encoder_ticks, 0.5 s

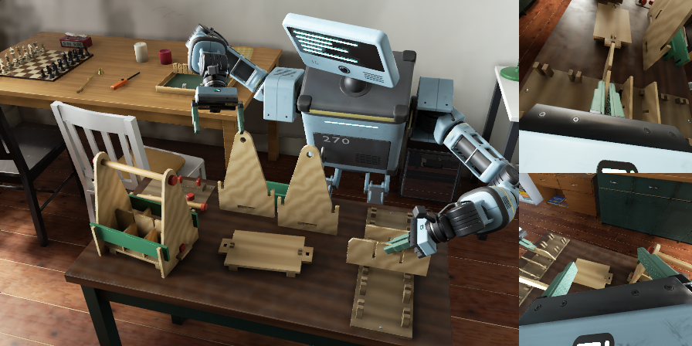R joints 40 122 16 118 -64 36 4, 521 -318 376, 78 34 -53, 48 -86 16, 110. L joints 99 47 -58 87 -64 72 -57, 581 166 113, 1 -79 -61, -100 -2 0, 6. Torso joints 314. Base. Camera 1598 126 1010, -79 -25 -56, -28 96 -2
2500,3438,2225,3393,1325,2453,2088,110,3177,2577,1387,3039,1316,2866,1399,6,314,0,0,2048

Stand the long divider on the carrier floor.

2500,3438,2225,3393,1325,2454,2088,110,3228,2479,1347,3128,1190,2759,1594,0,314,0,0,2048
